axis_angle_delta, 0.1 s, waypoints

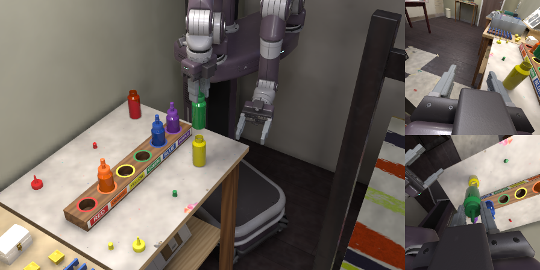R 249 -378 250, -1 -1 -100, 11 -99 1, 32. L 347 -253 96, 52 -81 -26, -84 -54 0, 68. Base. Camera 1146 -1083 997, -61 49 -62, 63 78 0

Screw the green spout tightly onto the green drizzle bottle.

right position: 1.6 0.7 -0.4; rotation: -0.01 0.00 1.00 14.6; gripper: 2.2
left position: -0.1 0.0 0.0
base: 0.0 0.0 0.0
